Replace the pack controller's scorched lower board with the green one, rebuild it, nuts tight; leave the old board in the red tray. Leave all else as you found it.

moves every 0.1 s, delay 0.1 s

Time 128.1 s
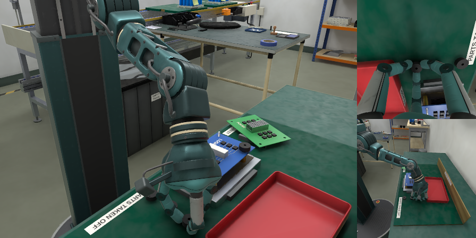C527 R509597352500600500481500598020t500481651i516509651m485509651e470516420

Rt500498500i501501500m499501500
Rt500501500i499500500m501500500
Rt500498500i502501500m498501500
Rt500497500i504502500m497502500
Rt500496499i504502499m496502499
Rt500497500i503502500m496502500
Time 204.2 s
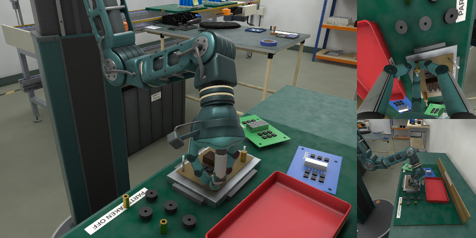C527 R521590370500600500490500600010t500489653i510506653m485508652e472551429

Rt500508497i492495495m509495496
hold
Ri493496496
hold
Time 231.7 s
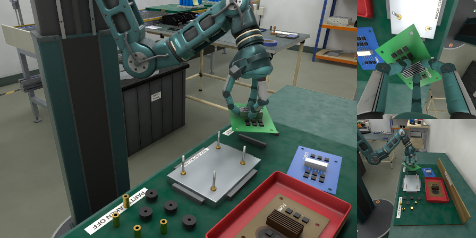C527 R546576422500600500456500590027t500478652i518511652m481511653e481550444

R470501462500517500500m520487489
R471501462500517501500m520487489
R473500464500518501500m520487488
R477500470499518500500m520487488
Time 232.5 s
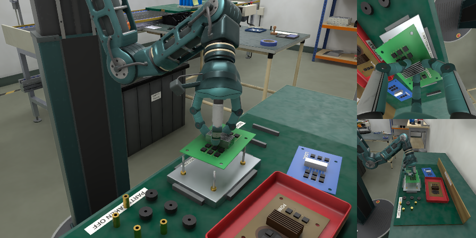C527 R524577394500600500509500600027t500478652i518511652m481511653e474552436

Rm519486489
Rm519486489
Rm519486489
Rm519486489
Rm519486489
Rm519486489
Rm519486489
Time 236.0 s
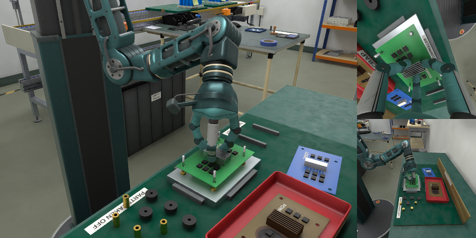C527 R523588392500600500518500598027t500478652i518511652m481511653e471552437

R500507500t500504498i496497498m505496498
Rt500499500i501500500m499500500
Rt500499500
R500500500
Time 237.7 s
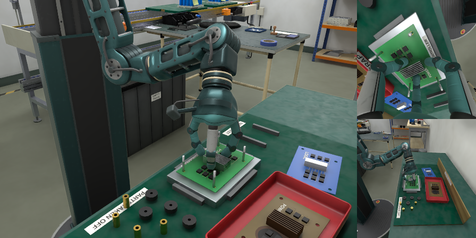C527 R523590392500600500518500598043t500470652i526515652m474515652e470553438

R499476500t500508500i493496500m507496500
R497474498t500501500i498499500m502499500
R488479489t500506498i492495497m508495497
R477488479t500504500i497499500m503498500
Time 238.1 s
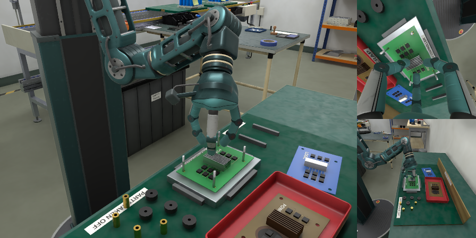C527 R523582392501600500518500598035t500475652i522513652m478513652e473552436

R468495472t500504501i497498501
R463499468t500503501i499499502m501499502
R461500466t500504498i495497498m505497498
R461500467t500510496i487493494m513492494
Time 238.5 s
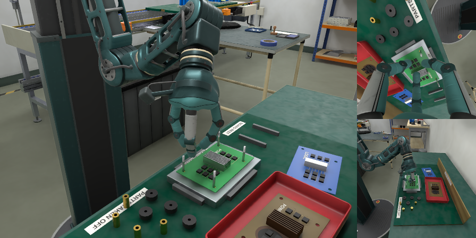C527 R510577381501600501518499598026t500479653i518511653m481511652e468553433

R462500467t500500501i499500500m501500500
R462500467t500497502i503502502
R463500467
R464501468
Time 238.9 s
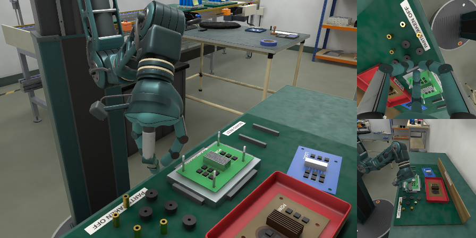C527 R495578368501600501518499598013t500484651i512507650m488507650e463553430

R468506472
R474512477
R484520486
R494526494
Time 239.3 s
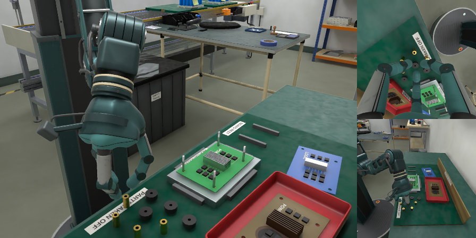C527 R480580355501600501518499598022t500480653i517510652m484509652e460552425

R498523499
R500515500
R500507500
R500502500
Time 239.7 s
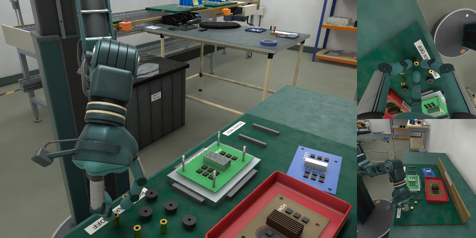C527 R477590352500600501518499598022t500480653i517510652m484509652e458553428

hold
hold
hold
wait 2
R501506500
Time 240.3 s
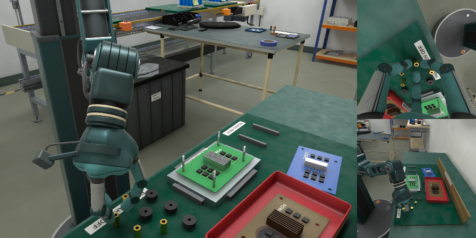C527 R477590352500600500518500598022t500480653i517510652m484509652e458553428

R501513500
R501514500
R501511500t500503500i498499500m502499500
R500507500t500505500i496498500m504498500
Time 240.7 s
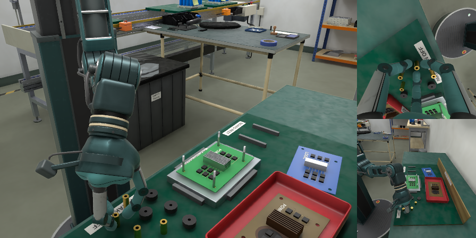C527 R477595352500600500518500598022t500480653i517510652m484509652e458553429

Rt500505500
Rt500505500i496498500m504498500
Rt500505500i496498500m504498500
Rt500505500i496498500m504498500
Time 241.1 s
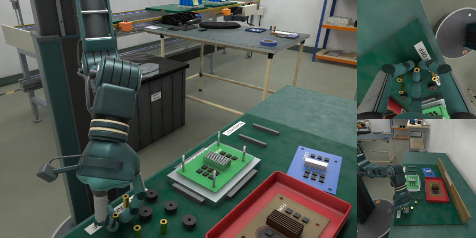C527 R477596352500600500518500598012t500486653i513507652m488507652e458553430

Rt500501500i498499500m504498500
Rt500503498i496498498m503498498
Rt500506496i492496495m507496495
Rt500510495i488493493m511494493
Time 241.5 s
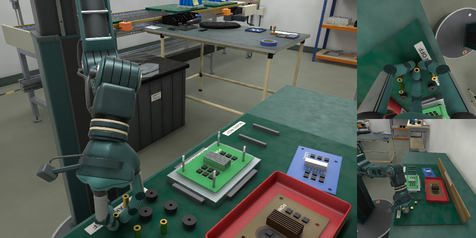C527 R477596352500600500518500598009t500488653i511507653m489506653e458553430

Rt500509496i489494494
Rt500508496
hold
hold
R500492500
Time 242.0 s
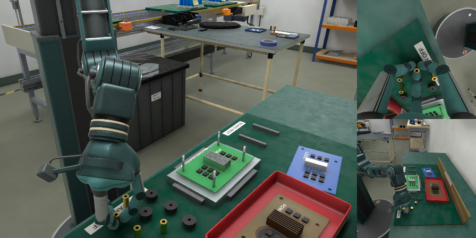C527 R477596352500600500518500598007t500489652i510506652m489506652e458553430

R500483500
R500475500
R501472501
R503470502
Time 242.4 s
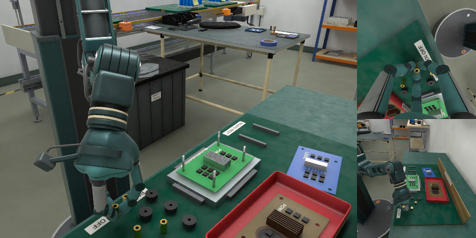C527 R477590352501600500518500598007t500489652i510506652m489506652e458553428

R507471505
R518480512
R529490519
R537497524
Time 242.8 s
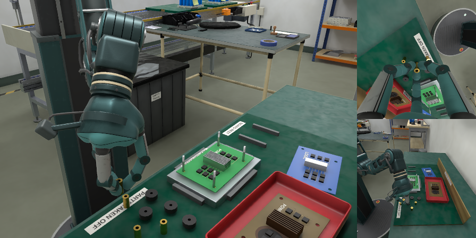C527 R481578355501600500518500598007t500489652i510506652m489506652e461552425

R541500527
R543501528
R543501528
R542501527
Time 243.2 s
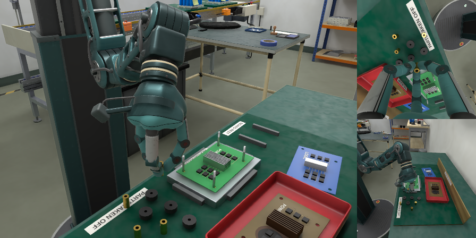C527 R496577365500600500518500598007t500489652i510506652m489506652e466552429

R542501527
R542500528
R543500528
R542501528
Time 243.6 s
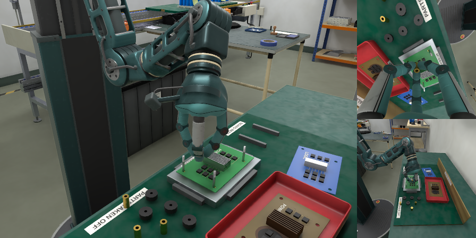C527 R517578378500600500518500598007t500489652i510506652m489506652e474551431

R539501526
R533500522
R527500518
R519500513
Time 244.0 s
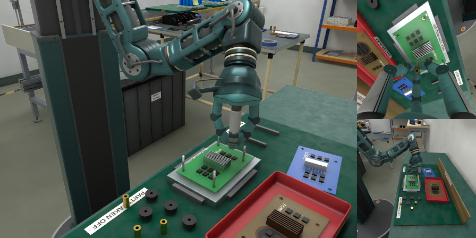C527 R533578388500600500518500598007t500489652i510506652m489506652e483548432

R513500508
R506500504i490495494
R502500501i490495494
Ri490496494
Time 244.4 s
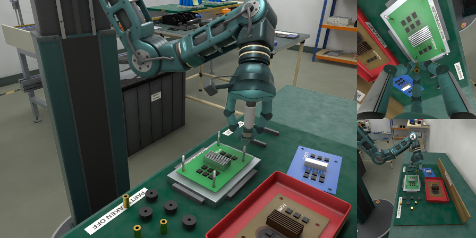C527 R541578393500600500518500598007t500489652i510506652m489506652e487546433

Ri490496495
Ri490496495
Ri490496495
Ri490496495
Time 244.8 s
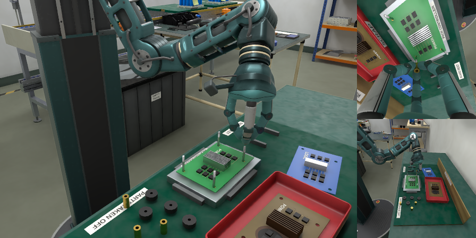C527 R541578393500600500518500598007t500489652i510506652m489506652e487546433

Ri490496495
Ri490496495
Ri490496495
Ri490496495
R499502499i490496495
R499504499i490496495
R499505499i490496495
R500505499i490496495m511493493
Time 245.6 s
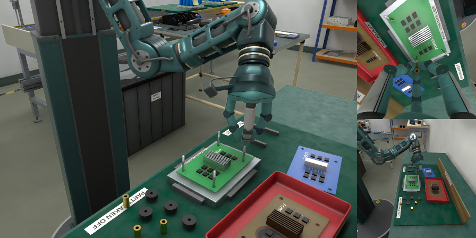C527 R541579393500600500518500598007t500489652i510506652m489506652e487546433

R500505500i489496495
R500505500i489496495
Ri489496495
R500502500i489496495
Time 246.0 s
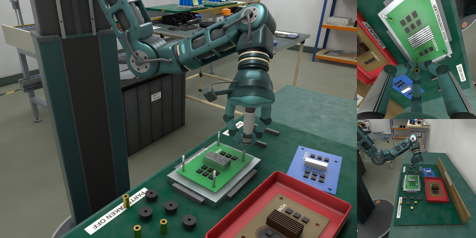C527 R541581393500600500518500598007t500489652i510506652m489506652e486547433

Ri489496495
Ri489496494
Rt499507497i489496494
Ri489496494
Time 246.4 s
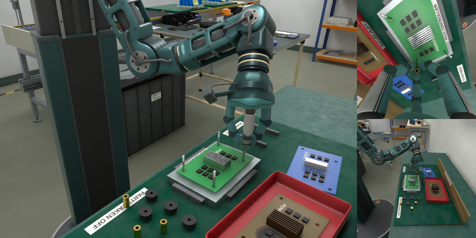C527 R541582393500600500518500598007t500489652i510506652m489506652e486547433

Ri489496495
R500505500i489497494
R500510500i490497494
R500513500i489497494
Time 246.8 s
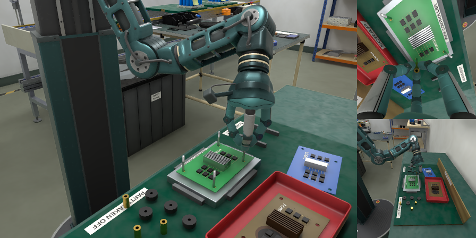C527 R541583393500600500518500598007t500489652i510506652m489506652e486547433

R500514500i490497495
R500512500i490497495
R500509500t500506497i492497496m508495495
R500505500t500502499i497499499m503498499
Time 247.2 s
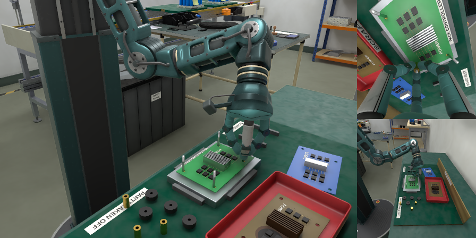C527 R541588393500600500518500598007t500489652i510506652m490506652e484548434

R500502500t500499500i501500500m499500500
Rt500498500i501501500
Rt500500499i500500499
Rt500500499
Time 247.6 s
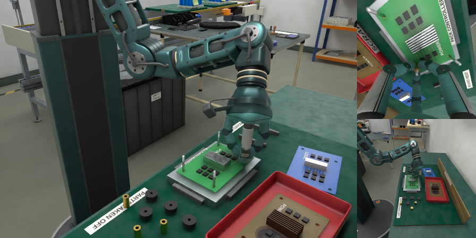C527 R541590393500600500518500598010t500487653i512507652m488507652e484548434

Rt500497500i503502500m497502500
Rt500493500i505503500m495503500
Rm494503500
Rt500497500m498501500
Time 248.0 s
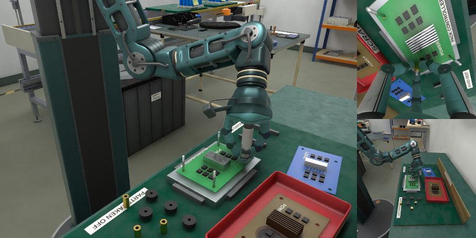C527 R541590393500600500518500598015t500484652i514508652m486508652e484548434

Ri501500501
hold
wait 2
R500491500
R499481500t500499501i501500500m499501501
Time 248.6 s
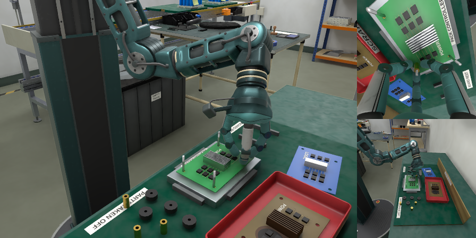C527 R541590393500600500518500598021t500481652i516510653m484509652e484548434

R498474498500501500500
R494473494500503501500t500499500
R481483483500505501500
R469494471500507500500
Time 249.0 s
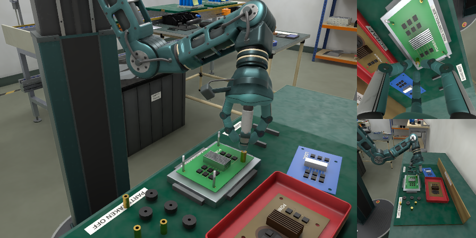C527 R538579391500600500521500598023t500480653i517510653m483510653e486546433

R462499465500507500500
R460500463500507500500
R460501464500507500500
R460501464500508501500
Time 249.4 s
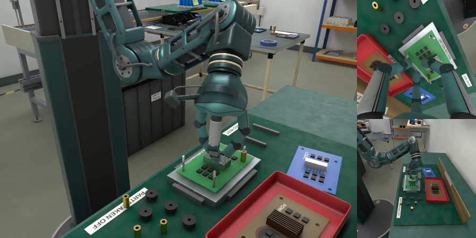C527 R522578376501600501532499595023t500480652i517510653m483510653e479548428

R460500463499508501500
R460500463499507500500
R460500464500507500500
R461500465500507501500
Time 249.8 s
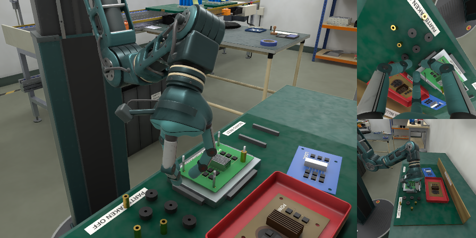C527 R506578362501600500541499591023t500480652i517510653m483510653e473549422

R465502468499507501500
R470507472499507500500
R480518481499507500500
R489526490499507501500
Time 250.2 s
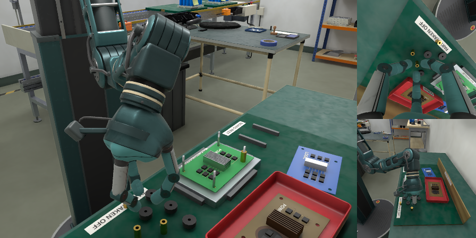C527 R490580348501600501551499586023t500480652i517510653m483510653e469547416

R496524497500508501500
R499516499500507500500
R500508500499504500500
hold
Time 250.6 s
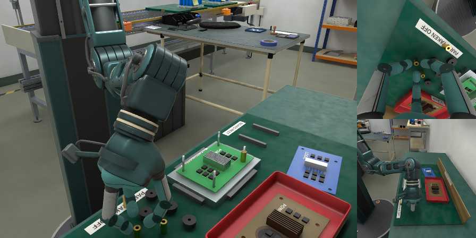C527 R487590345500600500560500580023t500480652i517510653m483510653e468547415

R501500500
hold
hold
hold
hold
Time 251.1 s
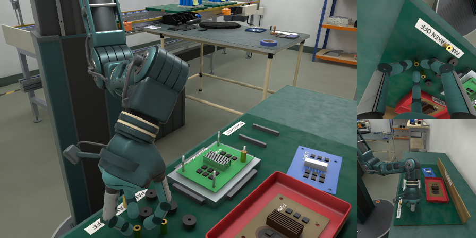C527 R487590345500600500561500579023t500480652i517510653m483510653e468548416

R500506500
R500512500
R500514500
R500511500t500502500i497498500m503498500
